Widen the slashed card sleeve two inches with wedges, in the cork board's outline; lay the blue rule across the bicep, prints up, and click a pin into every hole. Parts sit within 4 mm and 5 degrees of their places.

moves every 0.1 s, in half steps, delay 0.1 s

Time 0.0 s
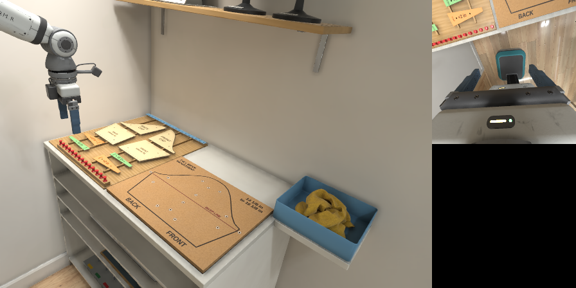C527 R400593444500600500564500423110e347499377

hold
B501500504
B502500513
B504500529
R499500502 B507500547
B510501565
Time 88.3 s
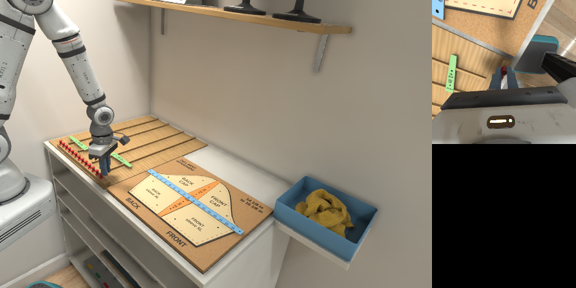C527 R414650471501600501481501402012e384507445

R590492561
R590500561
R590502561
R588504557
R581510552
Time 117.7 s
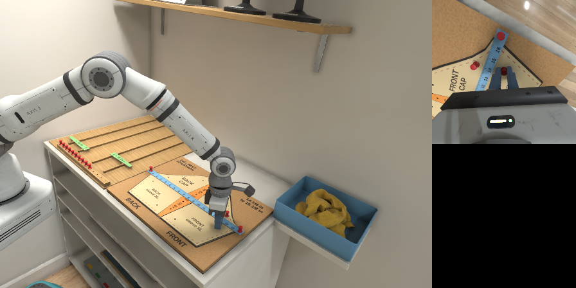C527 R517659424506600499481500402012e439546421

R500510500
R498500501501500502510
R498498501
hold
hold
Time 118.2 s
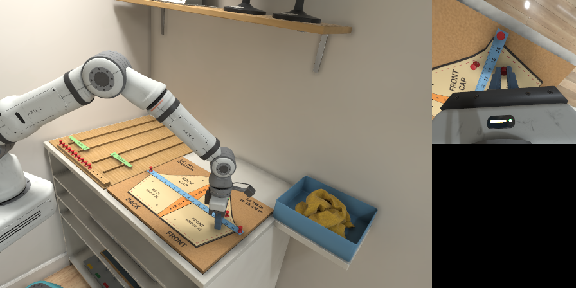C527 R517659424505600499481500402012e439546421

hold
hold
R500494500
R494470505
R480446511
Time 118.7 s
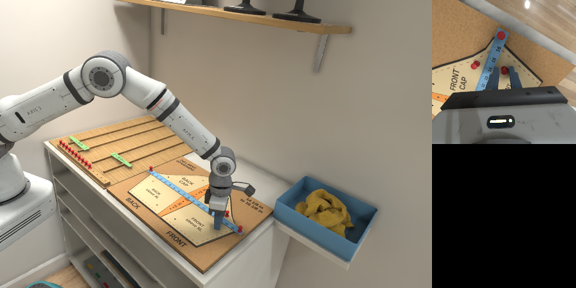C527 R517658424505600499481500402022e439546421

R447448527
R414470544500500503503
R395488555
R390496555
R390498555
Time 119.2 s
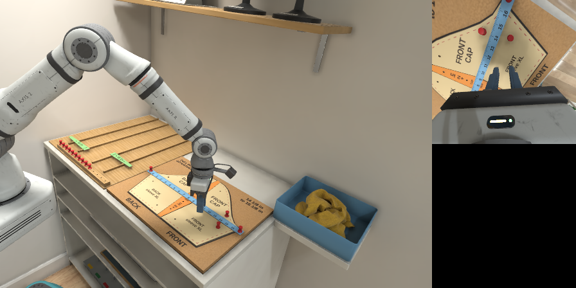C527 R500650433504600499481500402025e428532425

R390500555
R392500557
R390500555
R392500554501500504500
R392500554
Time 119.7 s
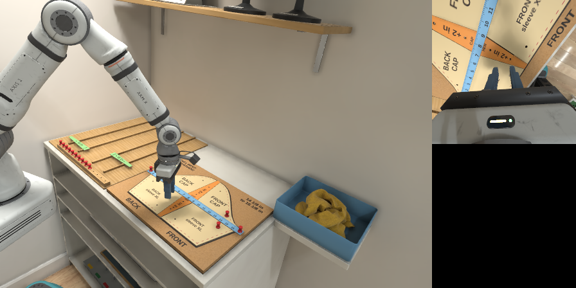C527 R472650447504600499481500402025e414520432

R393500556
R392498557
R390498555501500502500
R392500554
R393500556
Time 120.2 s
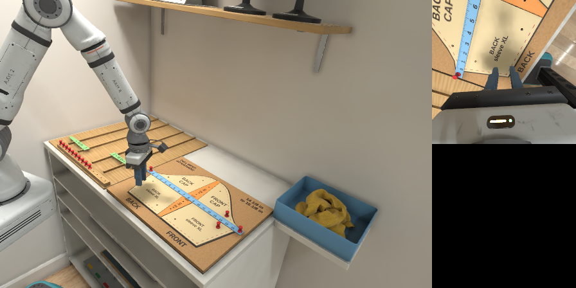C527 R445650461503600499481500402025e400512439

R392500557
R390500555501500504500
R392500554
R393500556
R392500557
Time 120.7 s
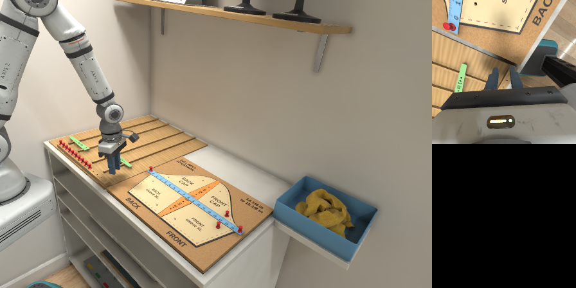C527 R418650474502600499481500402025e387508446

R392500557
R395502555
R414510547503500503500
R437516536
R467514519
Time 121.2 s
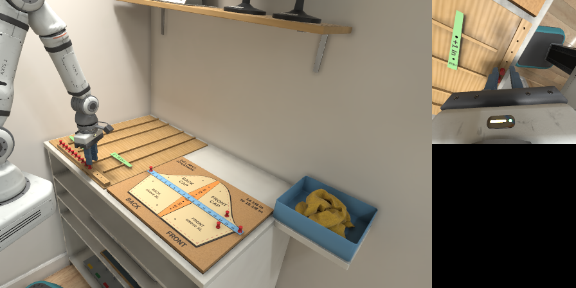C527 R393651487501600500481500402025e374507453

hold
hold
hold
hold
hold
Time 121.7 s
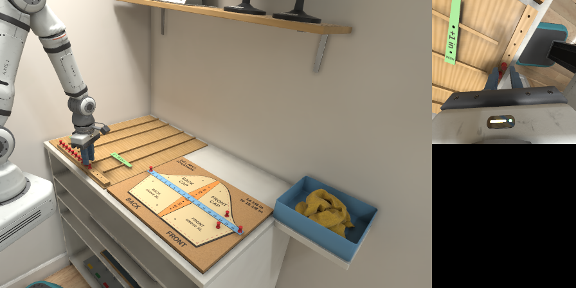C527 R390652488500600500481500402025e373508456

R500510500
R500522500
R502528499
R502524499
R502514499
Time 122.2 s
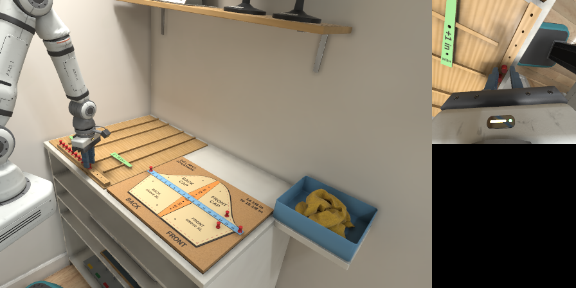C527 R391656488500600500481500402025e375510459

R500506500
hold
R500500500500500500475
hold
hold
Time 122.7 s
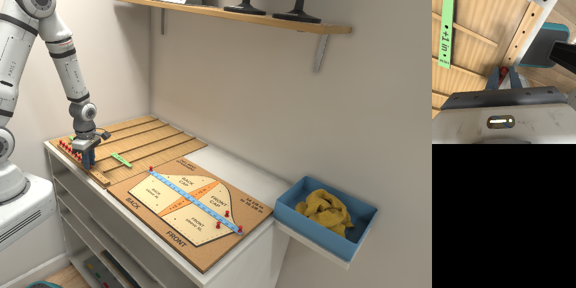C527 R391658488500600500481500402018e377511461

hold
hold
hold
R504470499
R514442499
R548438492
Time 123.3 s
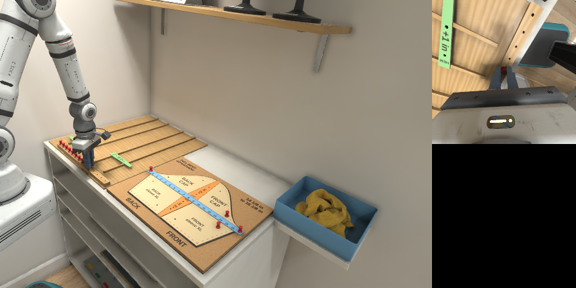C527 R391656488500600500481500402012e376510460

R582458487
R608480487
R615492486
R615500484
R618502484
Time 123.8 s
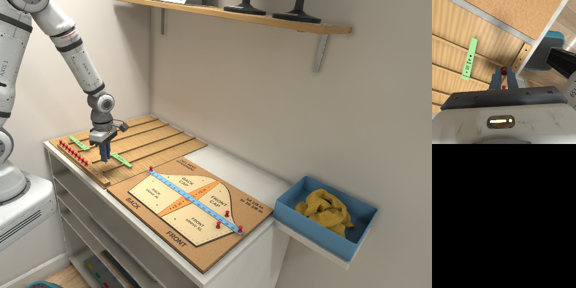C527 R410646486500600501481500402012e380507450

R617502485
R617500485
R617500485
R615502484
R614502485
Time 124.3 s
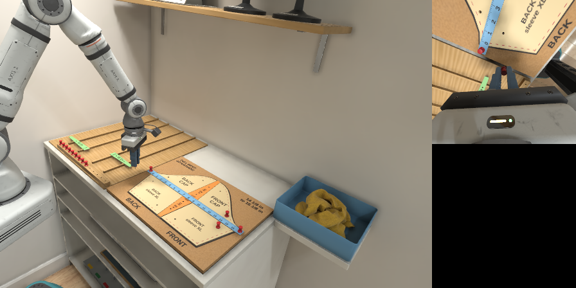C527 R440646482500600501481500402012e395513449

R615500486
R617500485
R615500484
R614500485
R615500486
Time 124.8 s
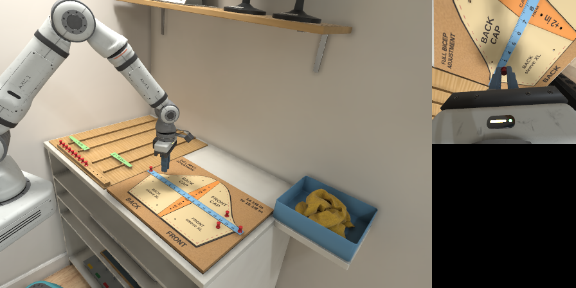C527 R469647478500600500481500402012e411522448

R615500486
R615500484
R614500485
R614502485
R612506486
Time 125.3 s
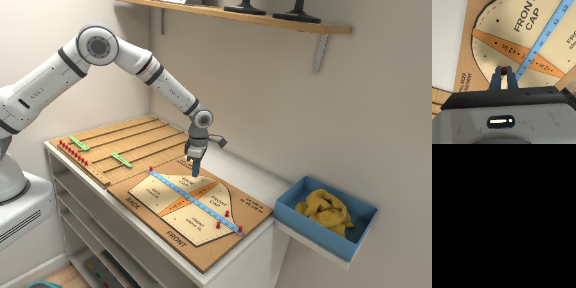C527 R497647475500600500481500402012e426535446

R604512485
R575528491
R542538494499500498500
R516530500
hold
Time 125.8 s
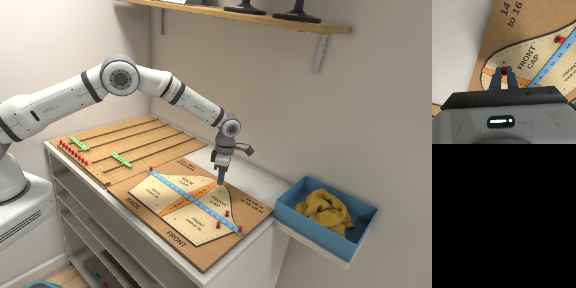C527 R519652472500600500481500402012e439553445

R500500500
hold
hold
R499508498499500496500
R499518498500500490500
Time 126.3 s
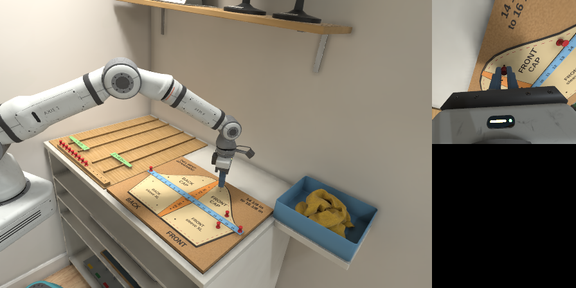C527 R519653472500600500481500402012e439554446

R497528500498500491500
R498530501
R500534503
R500534503
R498530501
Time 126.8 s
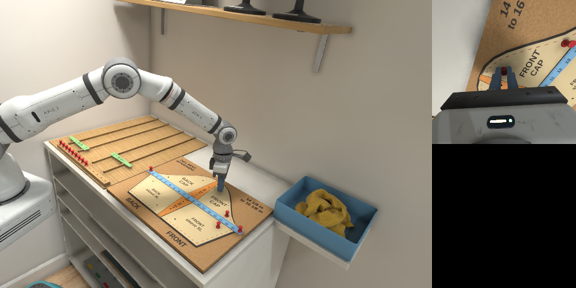C527 R519659472505600499481500402012e439554446

R500524500
hold
hold
R500512500
R500500500501500502510
R500498500
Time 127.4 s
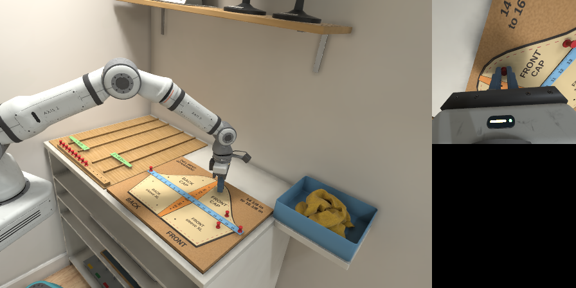C527 R519659472506600499481500402012e439555446

R500498500500500500500
hold
R498494501
R494472502
R480448504
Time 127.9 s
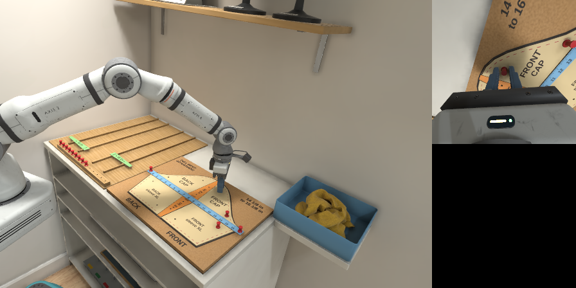C527 R519658472505600499481500402022e439554446

R445448509
R409466515500500503503
R389486518
R386494518
R383500518
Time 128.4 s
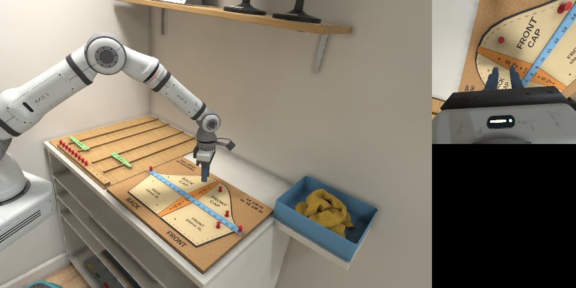C527 R501650475505600499481500402025e429539447

R384500519501500502500
R384500519
R386498518
R385498516500500503500
R386500518
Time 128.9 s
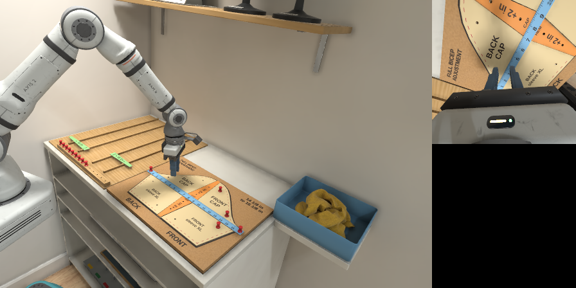C527 R472650479504600499481500402025e414525449

R386500518
R384500519500500503500
R384498519
R386500518
R386500518503500503500
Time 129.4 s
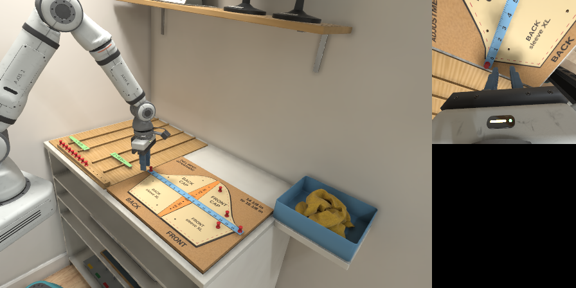C527 R443650484503600499481500402025e400516451

R385500516
R386500518
R384500519500500503500
R384500519
R386500518
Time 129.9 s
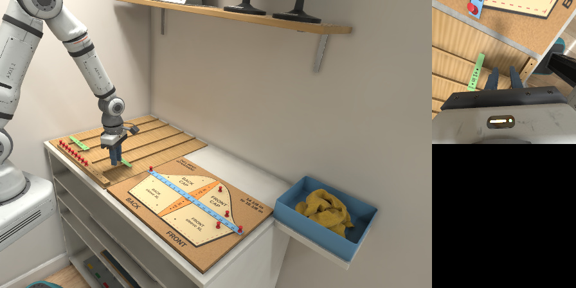C527 R414650488502600500481500402025e385510453

R386500518
R390502517
R409510515501500504500
R435516512
R465514508
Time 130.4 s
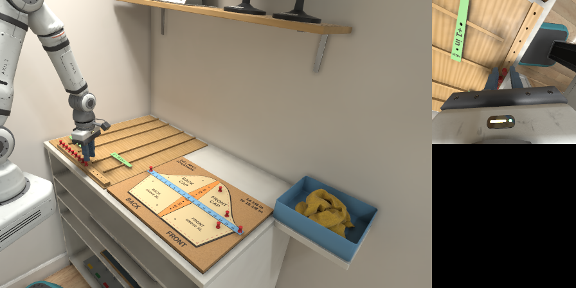C527 R388651492501600500481500402025e372507456

hold
hold
hold
hold
R500510500
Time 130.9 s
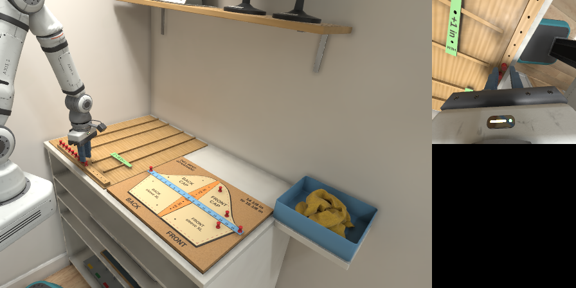C527 R385652493500600500481500402025e371508458

R499520498
R500528500
R500526500
hold
hold
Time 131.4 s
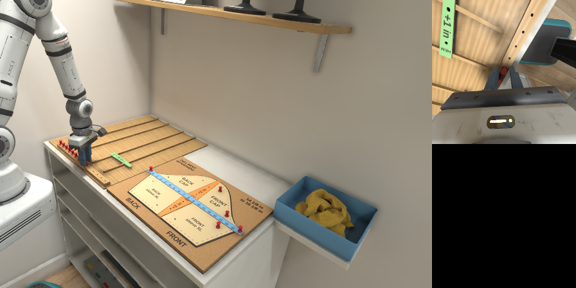C527 R385657493500600500481500402025e373511463

R500500500
R500500500500500500475
hold
hold
hold
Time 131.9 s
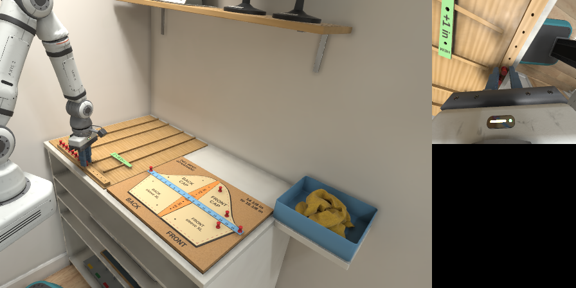C527 R385657493500600500481500402018e373511464

hold
hold
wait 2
R506470498
R517442496
R552438491
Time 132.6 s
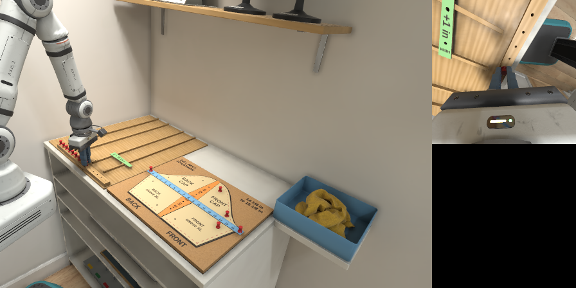C527 R386656493500600500481500402012e373510462

R588458488
R614482488
R620494485
R620500483
R620502483
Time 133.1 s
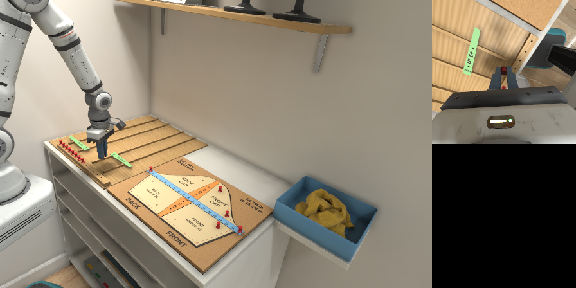C527 R406646490499600500480500402012e379507452

R621502484
R620500483
R621500484
R621500484
R621502484
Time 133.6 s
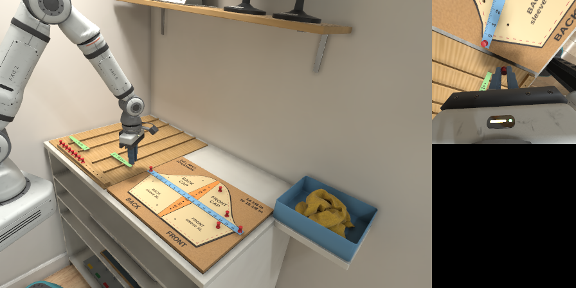C527 R436646486499600500481500402012e394513451

R620502483
R620500483
R618500484
R620500485
R618500484
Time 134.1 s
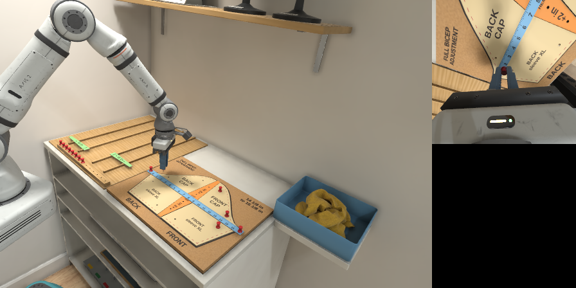C527 R466647482499600500481500402012e410522449

R620500483
R620500483
R617504485
R610512486
R579526490
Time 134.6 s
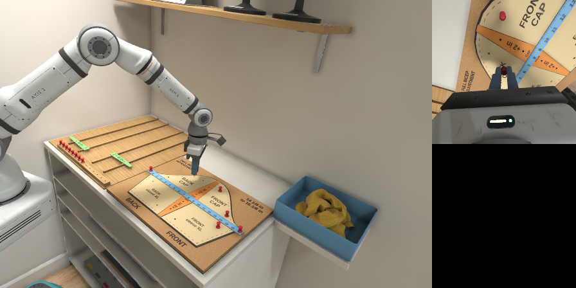C527 R496647478499600500481500402012e426536448

R546538493
R519530498
hold
hold
hold
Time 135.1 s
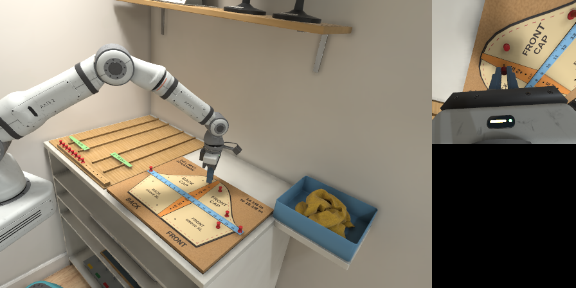C527 R508653476500600500481500402012e434546448

hold
R500510500498500494500
R500520500497500490500
R500528500498500491500
R500528500
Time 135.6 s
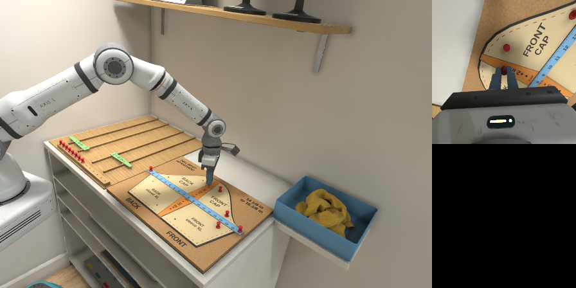C527 R508655476504600499481500402012e433546448

R502532499
R502538499
R500534500
hold
hold
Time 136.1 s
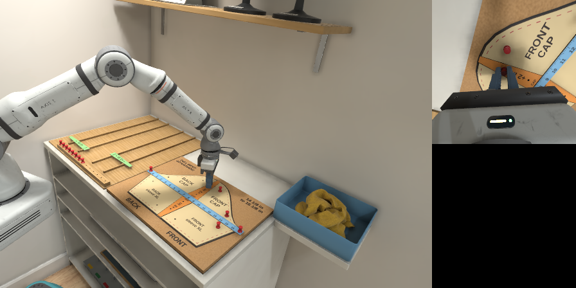C527 R508659476506600499481500402012e434548449

hold
R500510500
R500500500500500503510
R500498500
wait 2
R498494501
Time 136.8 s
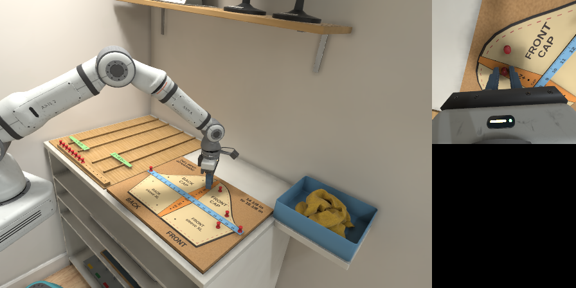C527 R508659476504600499481500402022e434548449

R491470502
R478446505
R442446508500500500503
R405468516
R383488521
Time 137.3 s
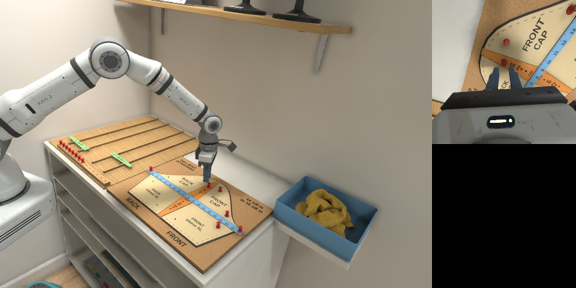C527 R503651477505600499481500402023e429540449

R380496520501500502500
R379500519
R379500519500500503500
R380500520500500503500
R380500520
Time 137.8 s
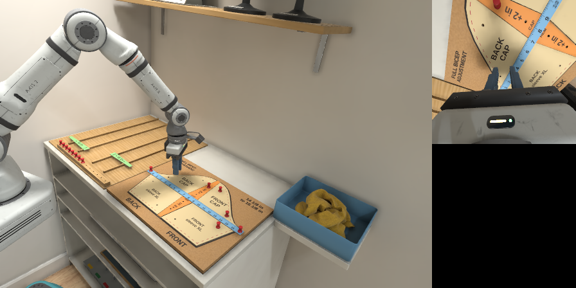C527 R474650482504600499481500402025e414525451

R380500520
R379498519500500503500
R380500520
R381500519
R380500520
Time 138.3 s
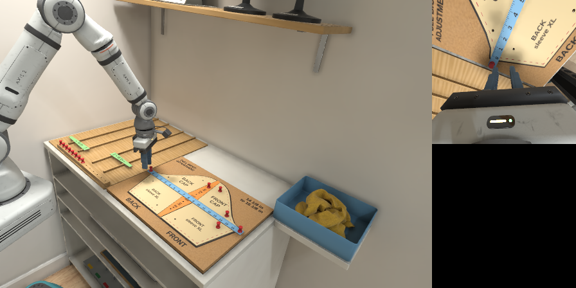C527 R444650487503600499481500402025e399516453

R380498520503500503500
R380500520
R381500519
R380500520500500503500
R380500520
